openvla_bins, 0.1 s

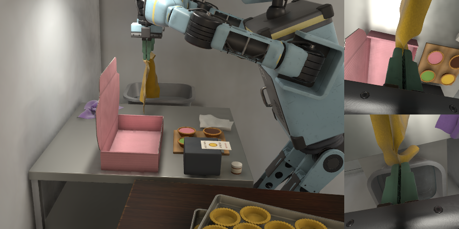R -89 -279 1626, -4 93 35, -100 -5 1, 1. L -95 -216 1454, -4 94 35, 100 5 -3, 2. Base. Camera 580, 3 -94 -35

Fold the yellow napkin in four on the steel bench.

133 129 129 128 128 128 0 133 129 128 128 128 128 0 128 128 128
